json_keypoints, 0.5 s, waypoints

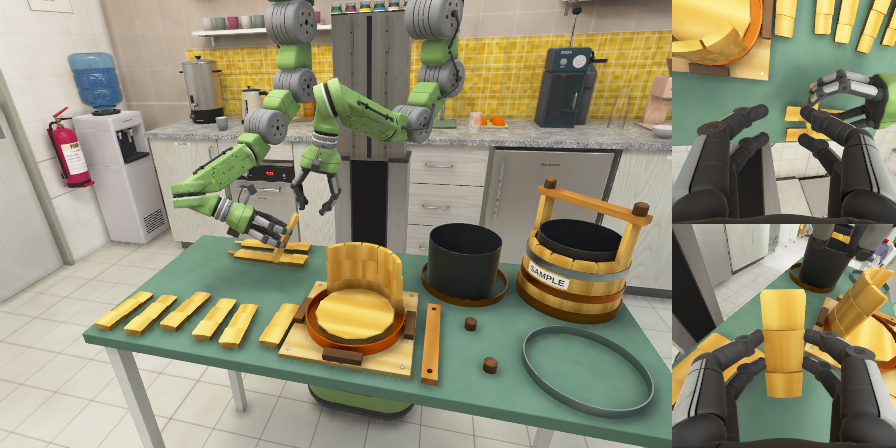R 413 -138 921, -30 81 -50, 87 45 22, 39, tips 18 -27 146, 18 28 146, -18 27 146, -18 -28 146. L 412 -47 1014, 7 -20 -98, 11 -97 21, 34, tips 19 25 146, 18 -25 147, -18 -25 147, -18 25 146. Base. Camera 1228 248 1370, -87 -26 -43, -27 96 -4
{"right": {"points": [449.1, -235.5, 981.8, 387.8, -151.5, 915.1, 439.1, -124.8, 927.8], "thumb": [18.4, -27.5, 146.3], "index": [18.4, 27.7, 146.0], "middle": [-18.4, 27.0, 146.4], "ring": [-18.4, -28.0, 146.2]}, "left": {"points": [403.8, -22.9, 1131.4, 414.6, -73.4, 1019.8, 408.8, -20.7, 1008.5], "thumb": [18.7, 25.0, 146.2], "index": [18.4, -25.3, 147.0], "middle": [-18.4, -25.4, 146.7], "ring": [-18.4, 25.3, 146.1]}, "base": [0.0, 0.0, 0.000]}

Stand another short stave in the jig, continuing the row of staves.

{"right": {"points": [441.9, -204.0, 964.8, 382.4, -102.2, 933.2, 424.4, -87.4, 933.3], "thumb": [18.4, -19.9, 144.8], "index": [18.4, 16.1, 143.4], "middle": [-18.4, 14.3, 143.6], "ring": [-18.4, -15.3, 143.3]}, "left": {"points": [382.1, -35.2, 1134.4, 400.7, -89.1, 1025.3, 382.9, -39.1, 1011.4], "index": [18.4, -25.4, 147.0], "middle": [-18.4, -25.8, 146.7], "ring": [-18.4, 25.4, 146.1]}}
